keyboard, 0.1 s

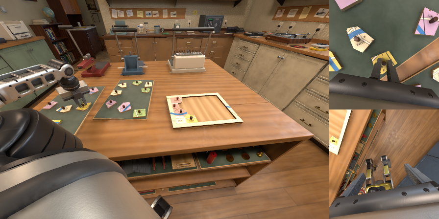R 285 66 29, 0 100 0, 78 0 -62, 110. L -443 364 465, -19 97 18, 69 0 72, 16. Base. Head 38 41. Camera 397, 0 66 75, 100 0 0

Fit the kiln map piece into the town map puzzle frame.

L> x16
